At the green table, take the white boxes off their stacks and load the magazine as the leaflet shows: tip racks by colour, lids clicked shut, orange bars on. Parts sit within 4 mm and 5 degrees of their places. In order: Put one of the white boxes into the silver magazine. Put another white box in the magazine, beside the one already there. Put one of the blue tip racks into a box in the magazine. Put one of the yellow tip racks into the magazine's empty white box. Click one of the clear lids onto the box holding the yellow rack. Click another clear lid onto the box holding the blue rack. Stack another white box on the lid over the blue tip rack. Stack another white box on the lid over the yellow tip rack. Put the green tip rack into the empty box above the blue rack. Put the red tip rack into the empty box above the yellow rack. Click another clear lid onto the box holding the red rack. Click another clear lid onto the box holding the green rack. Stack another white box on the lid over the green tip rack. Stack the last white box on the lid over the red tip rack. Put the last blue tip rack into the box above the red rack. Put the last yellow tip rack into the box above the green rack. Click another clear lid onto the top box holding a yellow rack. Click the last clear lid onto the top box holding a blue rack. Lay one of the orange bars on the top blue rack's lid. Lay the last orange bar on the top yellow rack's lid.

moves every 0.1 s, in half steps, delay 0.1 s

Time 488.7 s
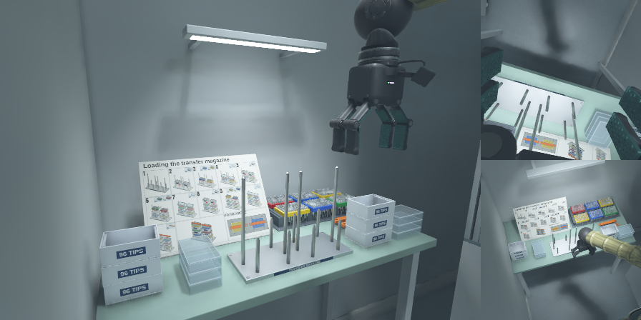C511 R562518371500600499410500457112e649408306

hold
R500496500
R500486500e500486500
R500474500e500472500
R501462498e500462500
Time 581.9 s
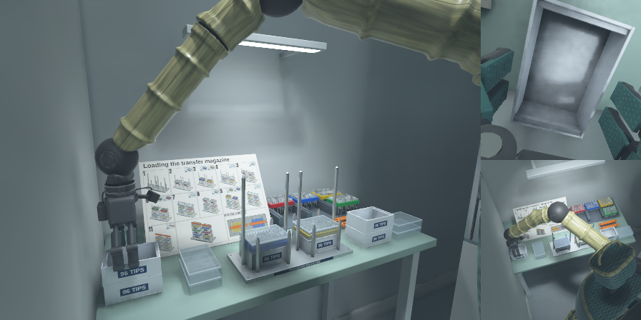C511 R437584394501600500537500407098e522441392

R501520498
R501508498
hold
hold
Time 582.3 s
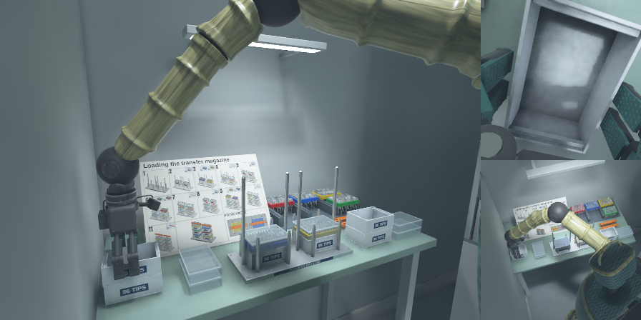C511 R437587393501600501537500407098e521443393

R500500500500500500471
R500500500
hold
hold
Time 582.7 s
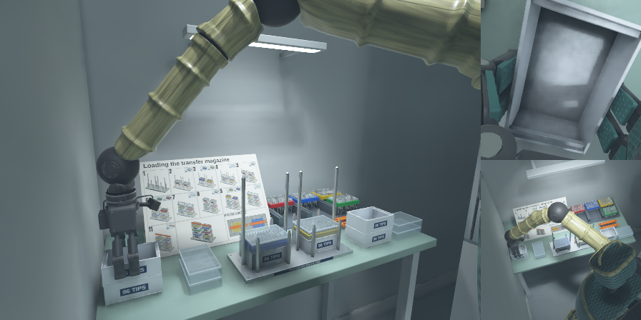C511 R437587393501600500537500407081e521443393

hold
hold
R500488500
R500470500
R502442501
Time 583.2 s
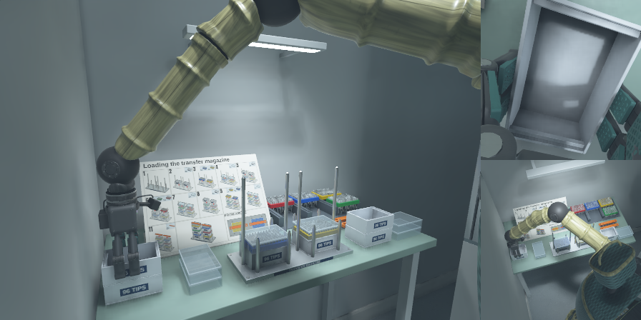C511 R437585394501600500537500407081e522441393

R508420502
R520404505
R532398510
R546400516499498497500
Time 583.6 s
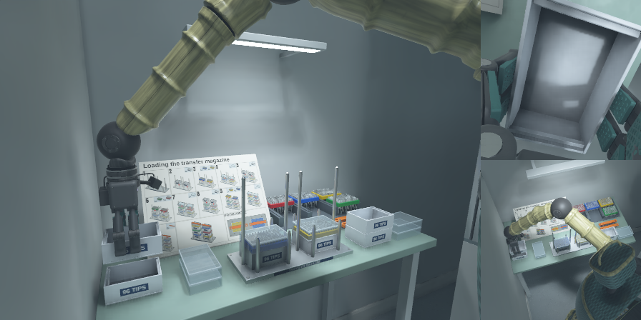C511 R440568395500600501537501407081e530426393

R558406520
R568414522
R575420526
R583430529
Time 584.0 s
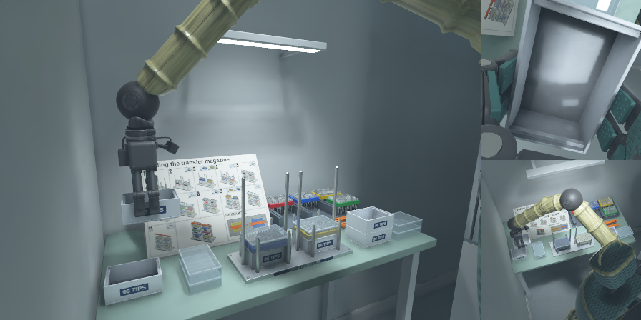C511 R450550398501600501538501408081e541413395

R589436530
R593444532498498499500e588442529
R594448533e589448530
R598454535e588452524
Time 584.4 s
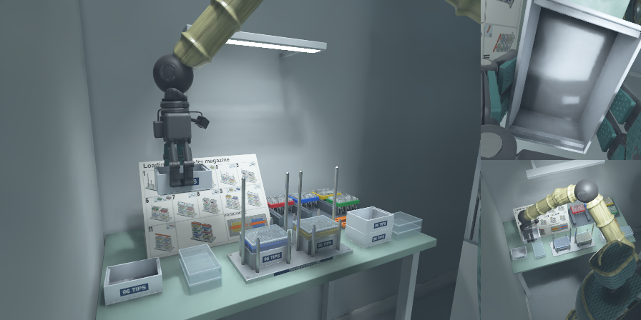C511 R471535406500600501539500408081e564395401

R601460534e588456520
R601466534e589460518
R602472535e589464518
R606480537e588470517
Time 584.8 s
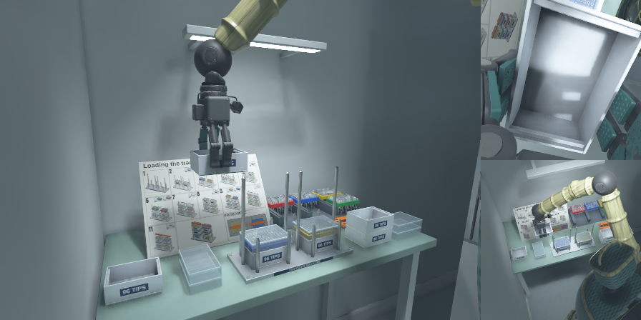C511 R493527413500600500539500408081e583386405

R604488536499498497500e585476518
R594502533e569484518
R580516527e549492515
R546526516e519500511
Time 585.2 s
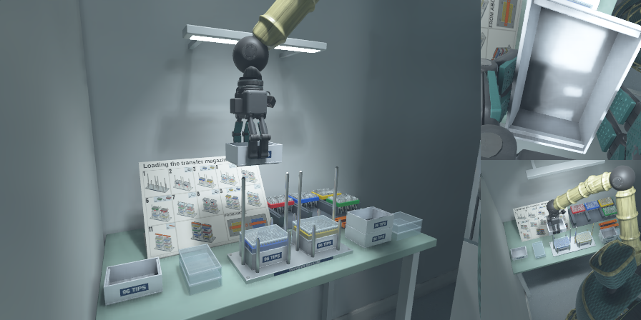C511 R514525421500600500540500408081e599382408

R518526506e496506507
R502516501
hold
hold
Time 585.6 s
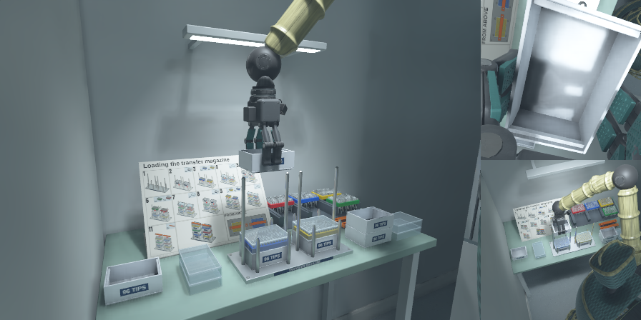C511 R518530422501600500540500408081e598383409

hold
R502510501
R502522501500498500500
R500530500
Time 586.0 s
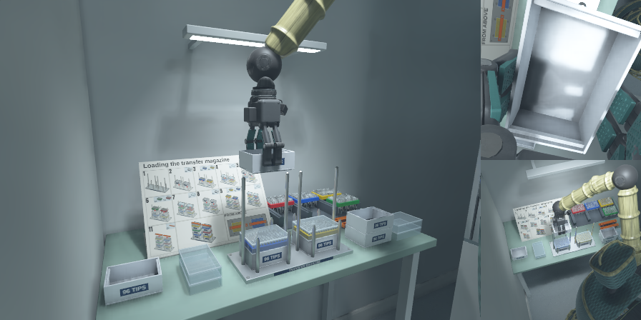C511 R518531422501600500540500408081e597384410

R500538500
R501554498
R498570499
R498582499
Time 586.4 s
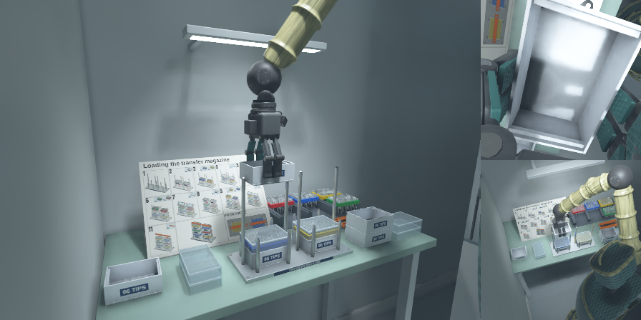C511 R518541422501600500540500409081e588389412

R500586500
R501586498
R501584498
R500582500
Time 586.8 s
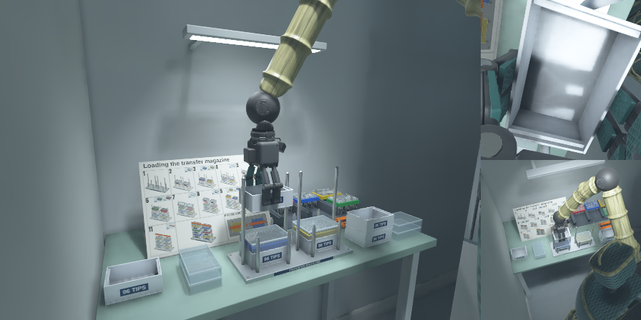C511 R518560423501600500540499409081e574398415

R498574499
R500554500
R500536500
R501522498
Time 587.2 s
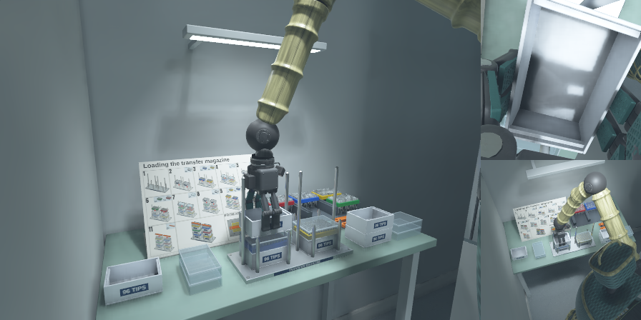C511 R518574423501600500540499409081e565405416

R501516498
hold
hold
R500506500500500500514
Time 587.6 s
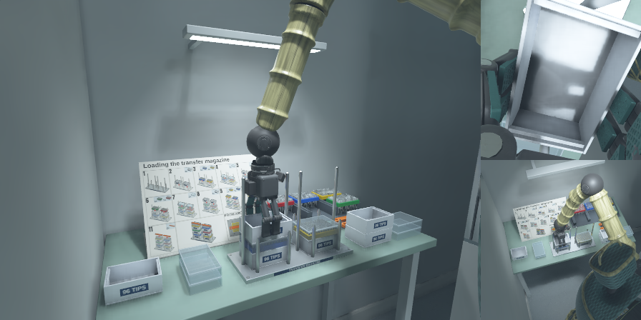C511 R518577423501600500540500409081e562407416

R500506500500500500512
hold
hold
R501496498
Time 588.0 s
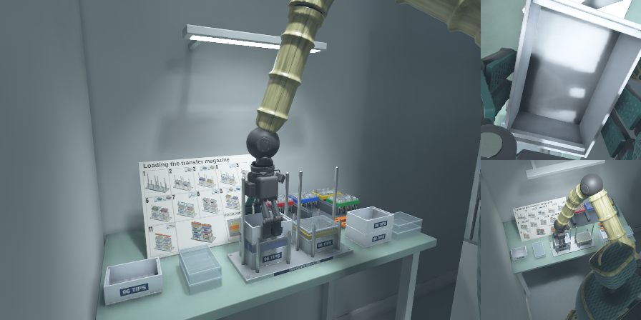C511 R518578423501600500540500409093e562408416

R501486498
R498474499
R498450499
R500426500500500500504
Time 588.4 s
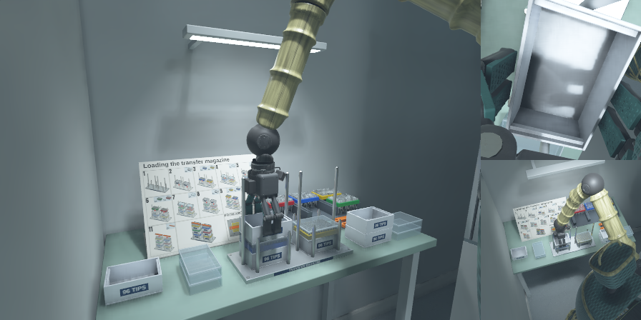C511 R518574422501600500540500409093e566404415

R504408500e576444497
R514402504e588444497
R542418516e595450501
R571440526e598460507
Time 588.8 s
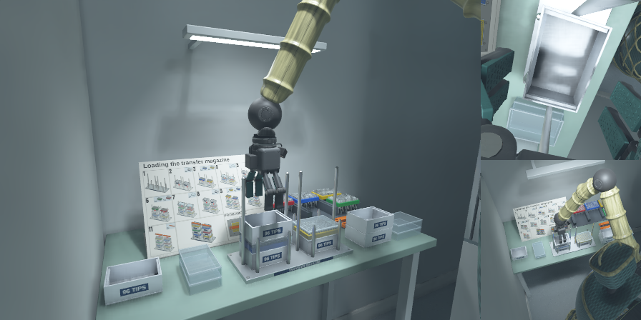C511 R520554423500600501540501409097e584392414

R590464533e594470514
R599482538e586480516
R600496539e578486518
R600504536e571492517
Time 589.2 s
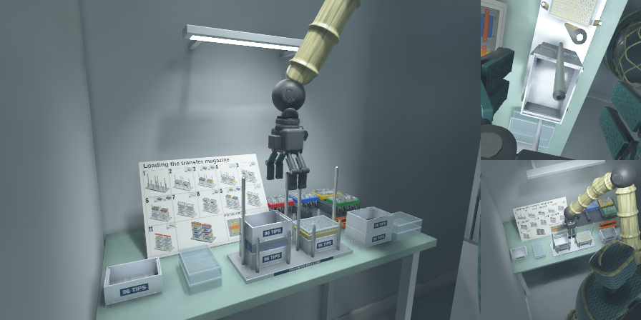C511 R540547431500600500541500409097e604387417

R600510536e566496514
R601514537e563498515
R601518537e561502515
R599520538e556504515
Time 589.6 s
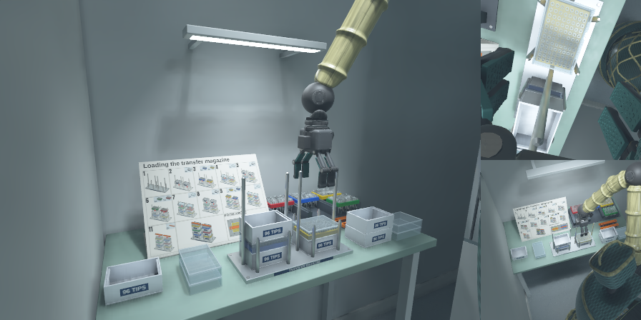C511 R562549439500600500540500409097e619387421

R599524538e554508516
R599526538e551508516
R598530535e547512519
R596534534e543516521
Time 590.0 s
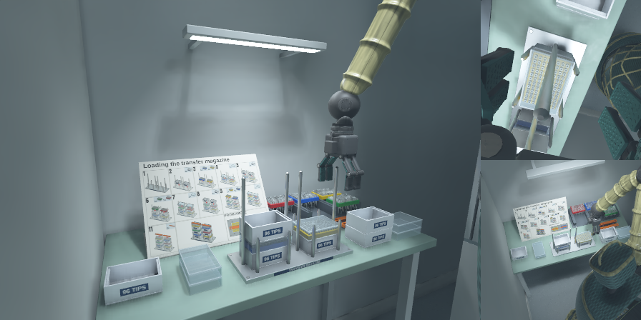C511 R583555447500600500540500409097e632389426

R595538536
R591542535
R576550529
R558552520
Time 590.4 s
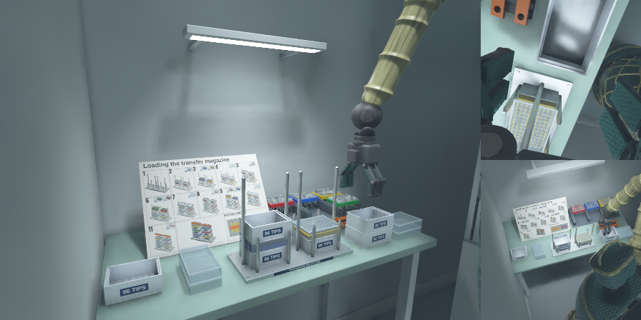C511 R602563454500600500540500409097e641395432

R531544511
R510530503
R500514500
hold
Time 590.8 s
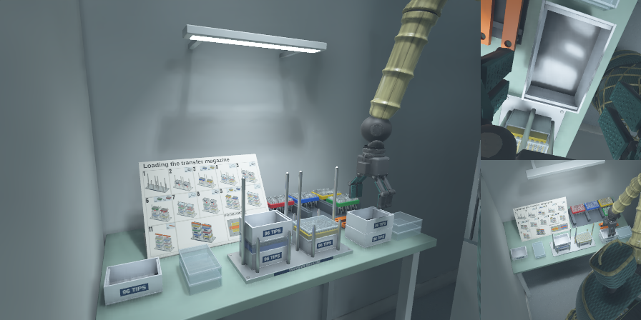C511 R608572457501600500540500409097e636399436

hold
R501508498
R500518500
R500534500
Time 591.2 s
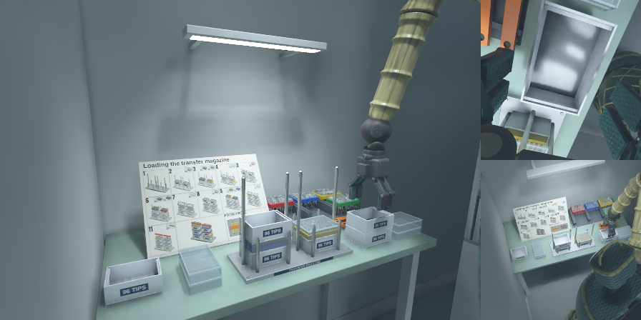C511 R608572457501600501540500409097e634399436

R500546500
R500548500
R502542501
R503530499
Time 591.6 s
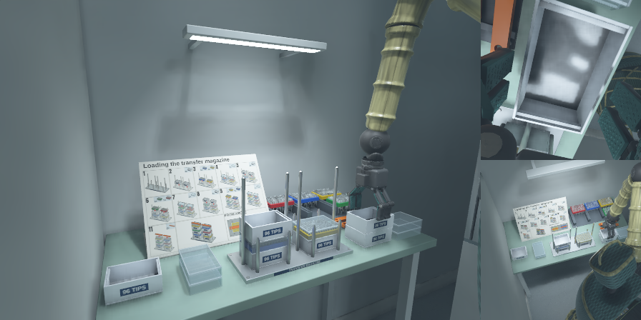C511 R608583457501600500540500409097e621407443

R501520498
hold
hold
hold
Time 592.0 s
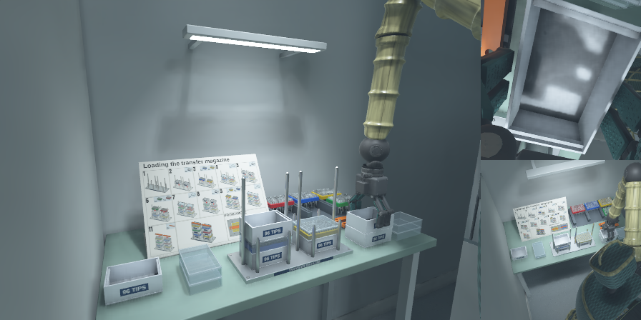C511 R609586457501600500540500409097e617409444

R501500498500500500471
R500500500
hold
hold
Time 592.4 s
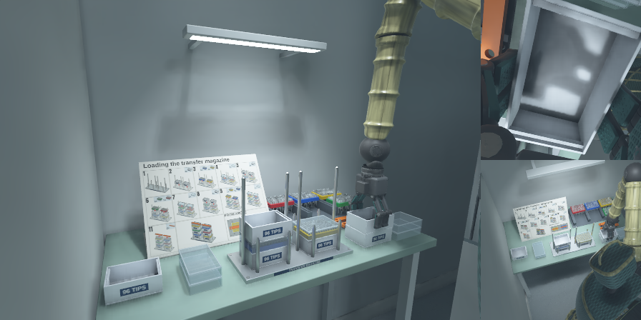C511 R609586457501600500540500409081e617410444

hold
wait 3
R499498497
hold
hold
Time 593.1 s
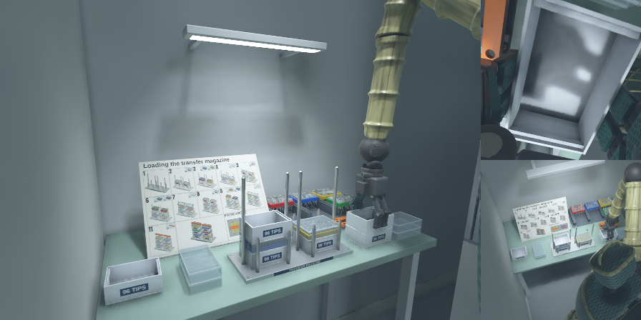C511 R609586457501600500540500409081e617409444

hold
R500486500
R500472500
R499448497
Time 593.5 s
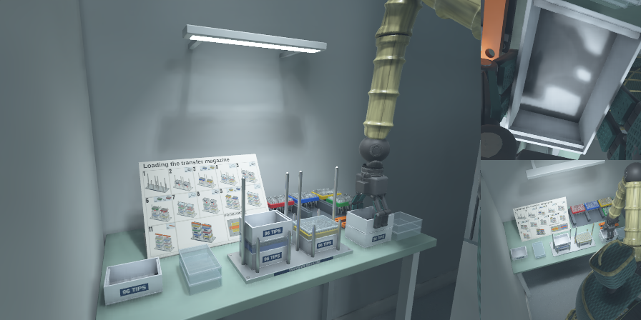C511 R609585457501600500540500409081e621407443

R499426497
R498408499e597438444
R497398498
R490394497
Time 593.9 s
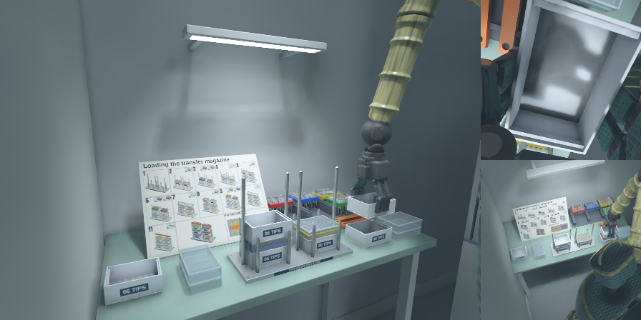C511 R609571457501600501540500409081e635398435

R485394494
R477396491
R467398489
R454404487e488448423
